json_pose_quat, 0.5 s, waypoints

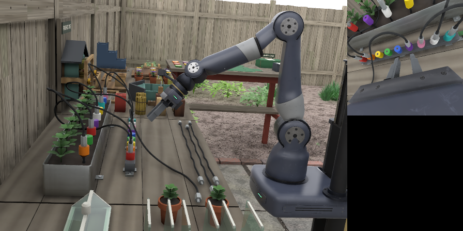R 559 -49 110, 67 11 -73, 6 -99 -9, 29. Base. Camera 626 1259 472, -11 -96 -26, -99 9 7
{"arm": {"position": [0.559, -0.049, 0.110], "rotation": [0.052, -0.931, -0.012, -0.360], "gripper": 0.029}, "base": [0.000, 0.000, 0.000]}

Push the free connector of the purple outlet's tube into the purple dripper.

{"arm": {"position": [0.523, 0.036, 0.131], "rotation": [0.127, -0.946, 0.201, -0.219]}}
